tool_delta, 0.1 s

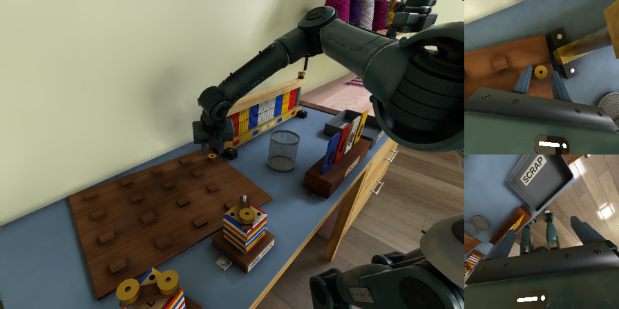R 517 138 782, 0 100 0, 96 0 29, 110. L -56 391 641, -9 90 43, 98 0 20, 39. Base. Camera 439, 1 53 84, 100 -2 0

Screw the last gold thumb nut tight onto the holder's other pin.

R500500500 L495500511500500500500 B500500500
